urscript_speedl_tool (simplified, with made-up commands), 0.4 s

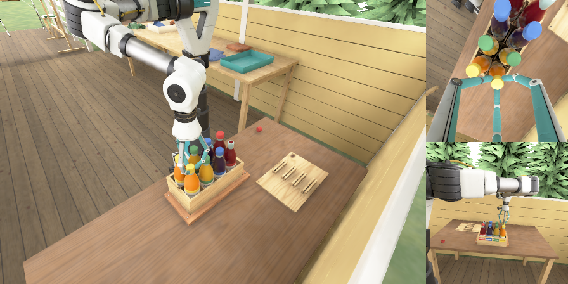R -70 507 454, 0 100 0, 67 0 -74, 26, tips 0 -18 199, 17 10 200, -18 11 199. Base. Camera 721, 1 66 76, 100 -2 0

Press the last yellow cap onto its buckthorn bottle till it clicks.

speedl(in_tool([-0.004, 0.006, -0.011, -0.05, 0.00, 0.00]), a=5)
rq_move(240)
set_thumb([0.000, 0.012, -0.006])
set_index([-0.017, -0.011, -0.009])
set_middle([0.018, -0.011, -0.008])
set_base([0.000, 0.000, 0.000])
